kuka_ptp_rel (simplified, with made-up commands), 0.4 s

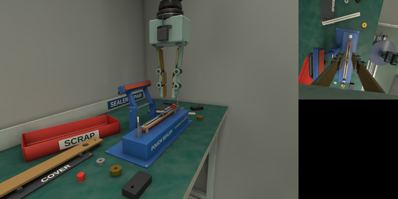R joints 10 34 123 3 23 -103, 650 -105 151, 0 2 -100, -100 0 0, 31. Torso joints 166. Camera 404 424 257, 52 -82 -23, -85 -53 -3

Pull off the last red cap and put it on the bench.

PTP_REL {A1 3.34, A2 3.77, A3 -0.43, A4 -0.05, A5 -3.38, A6 -3.29}
